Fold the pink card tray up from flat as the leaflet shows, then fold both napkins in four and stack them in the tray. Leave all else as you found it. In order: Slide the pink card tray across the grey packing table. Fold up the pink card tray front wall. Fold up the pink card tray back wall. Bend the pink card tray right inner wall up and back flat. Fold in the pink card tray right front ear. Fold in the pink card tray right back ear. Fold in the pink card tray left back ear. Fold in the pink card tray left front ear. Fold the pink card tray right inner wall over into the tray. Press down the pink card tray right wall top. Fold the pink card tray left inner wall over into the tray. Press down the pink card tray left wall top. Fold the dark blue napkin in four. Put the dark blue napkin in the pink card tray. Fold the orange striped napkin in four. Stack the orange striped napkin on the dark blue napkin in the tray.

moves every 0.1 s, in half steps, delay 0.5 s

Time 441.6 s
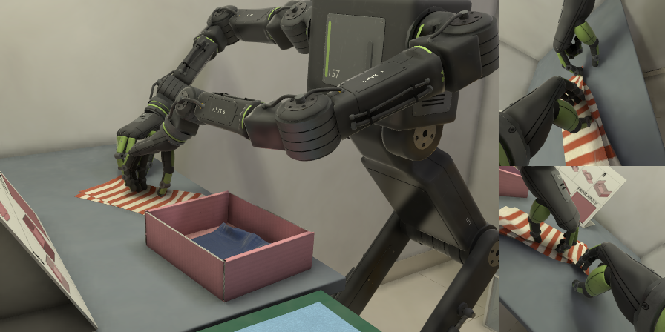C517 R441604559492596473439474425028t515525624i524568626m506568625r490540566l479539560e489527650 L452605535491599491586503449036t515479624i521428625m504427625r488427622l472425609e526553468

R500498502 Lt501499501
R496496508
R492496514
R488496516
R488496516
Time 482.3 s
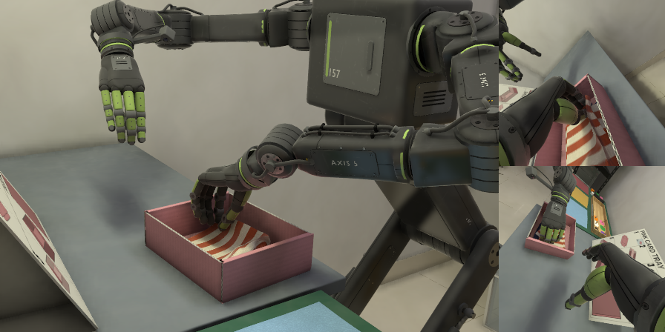C517 R450566504502600495532495405096t515488623i521606624m504606626r487607622l472605602e458527600 L491600482476596511558524422004t515463625i521444625m504444626r488443622l473441609e579546420

hold
L502498502
hold
hold
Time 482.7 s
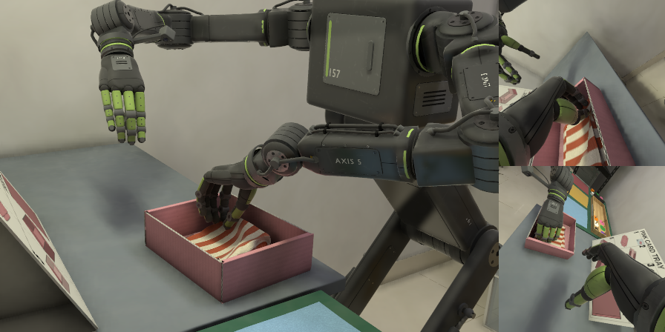C517 R450566504502600495532495405096t515488623i521606624m504606626r487607622l472605602e458527600 L493600484476596511558524422004t515463625i521444625m504444626r488443622l473441609e580546419

hold
hold
R502498500 L504498500
hold
hold
R502498500
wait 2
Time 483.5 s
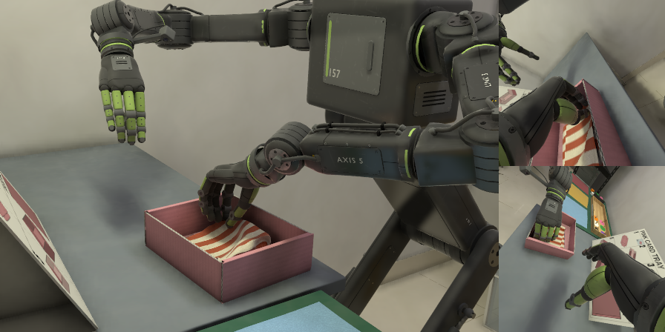C517 R450566504502600495532495405096t515488623i521606624m504606626r487607622l472605602e458527600 L494600484476596511558524422004t515463625i521444625m504444626r488443622l473441609e580546419

L502494500
L502488500
L502482500
L502478500
L502476498
L504474498
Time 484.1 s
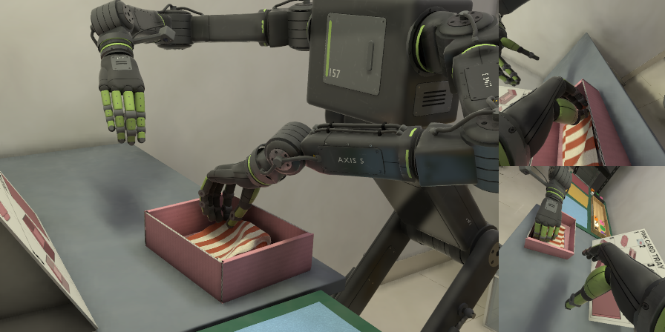C517 R450566504502600495532495405096t515488623i521606624m504606626r487607622l472605602e458527599 L494600484476596511558524422004t515463625i521444625m504444626r488443622l473441609e581546419

L506468496498500498500
L508462494496500498500
L508458494496500496500
L508458494496500496500e500468492
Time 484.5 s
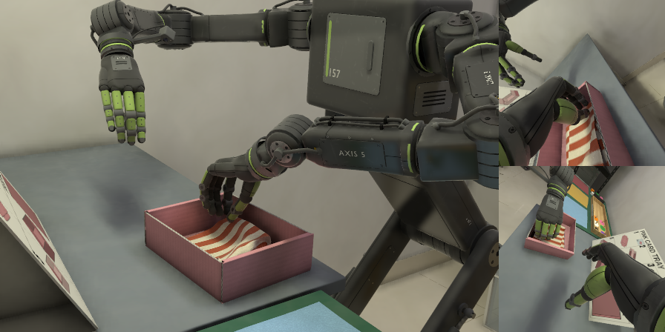C517 R450566504502600495532495405096t515488623i521606624m504606626r487607622l472605602e458527599 L494596484476596511558524422004t515463625i521444625m504444626r488443622l473441609e581545419

L506464494e500472494
L506474496498500498500e500486498
L504486498
hold
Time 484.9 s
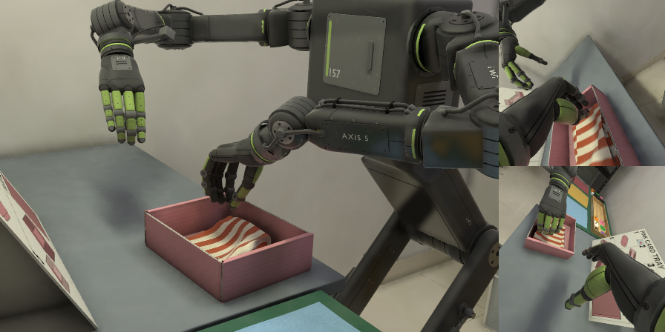C517 R450566504502600495532495405096t515488623i521606624m504606626r487607622l472605602e458527599 L495589483477597510559522422004t515463625i521444625m504444626r488443622l473441609e582541418

hold
hold
L506504496498500498500t500505500i500495500m500495500r500495500l500495500
L510508490496500496500t500512500i500488500m500488500r500490500l499489500
